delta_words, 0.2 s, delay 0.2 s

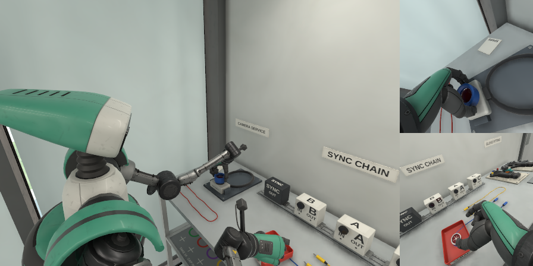R 204 580 538, 26 64 72, 94 -1 -33, 42, tips 15 8 124, 15 85 126, 7 44 74, -10 40 66, -22 39 59. L 79 634 1000, 2 100 0, 64 -1 -77, 63, tips 14 -7 124, 24 -85 126, 6 -85 126, -10 -41 65, -21 -39 59. Base. Camera 714, -2 36 93, 100 4 0

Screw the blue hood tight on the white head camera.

R right 0 close 1t501500500i500500500m500500500r500500499l500500500 L down 1 near 3 ccw 4 tipleft 1 close 2t501498500i500500500m500501500r500501501l500499499 B500500500
